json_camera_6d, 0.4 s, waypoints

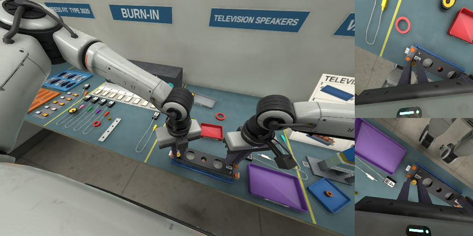R 205 163 445, 0 67 74, -100 7 -7, 23. L 3 143 463, 0 67 74, 96 -21 19, 16. Base. Camera 497, 0 -67 -74
{"right": {"position": [0.205, 0.163, 0.445], "rotation": [0.098, 0.736, -0.670, -0.995, 0.070, -0.069], "gripper": 0.023}, "left": {"position": [0.003, 0.143, 0.463], "rotation": [-0.286, -0.708, 0.646, 0.958, -0.211, 0.193], "gripper": 0.016}, "base": [0.000, 0.000, 0.000]}

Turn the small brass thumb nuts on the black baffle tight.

{"right": {"position": [0.205, 0.163, 0.445], "rotation": [0.096, 0.736, -0.670, -0.995, 0.069, -0.067], "gripper": 0.014}, "left": {"position": [0.003, 0.143, 0.463], "rotation": [-0.285, -0.708, 0.646, 0.959, -0.211, 0.192], "gripper": 0.013}, "base": [0.000, 0.000, 0.000]}
